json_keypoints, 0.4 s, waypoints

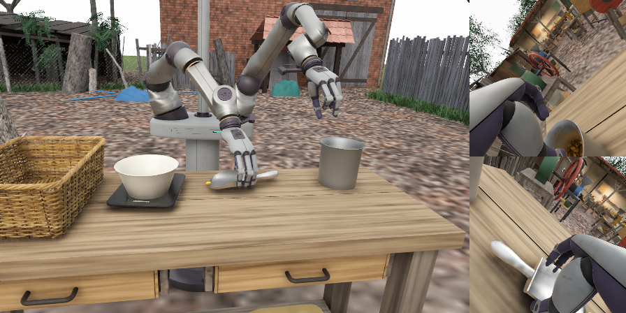R 681 147 774, 5 2 -100, 94 33 6, 58, tips 17 14 137, 26 89 138, 6 88 138, -15 90 134. L 636 388 966, 23 23 -94, -95 -14 -27, 48, tips 17 -6 136, 24 -62 111, 5 -79 138, -11 -36 113. Camera 1569 58 1139, -95 6 -32, 5 100 4
{"right": {"points": [675.0, 143.8, 894.3, 644.3, 133.7, 772.3, 718.0, 159.8, 776.7], "thumb": [16.6, 13.7, 136.8], "index": [25.9, 89.1, 137.9], "middle": [5.5, 88.0, 137.7], "ring": [-15.3, 90.0, 133.8]}, "left": {"points": [607.4, 359.4, 1079.7, 603.2, 382.7, 957.2, 668.0, 392.5, 975.8], "thumb": [16.9, -6.1, 135.9], "index": [24.2, -62.3, 110.8], "middle": [5.5, -79.0, 137.9], "ring": [-10.8, -35.8, 112.8]}}

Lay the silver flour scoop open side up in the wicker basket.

{"right": {"points": [671.8, 144.8, 910.3, 647.8, 136.2, 789.0, 706.5, 157.7, 792.0], "thumb": [16.7, 34.6, 133.7], "index": [24.9, 76.1, 136.9], "middle": [5.5, 82.0, 136.5], "ring": [-15.3, 86.0, 133.6]}, "left": {"points": [607.8, 358.7, 1079.5, 602.8, 382.3, 957.1, 667.9, 391.7, 975.3], "thumb": [18.3, -6.6, 135.6], "index": [24.1, -62.7, 110.7], "ring": [-10.5, -35.9, 112.8]}}
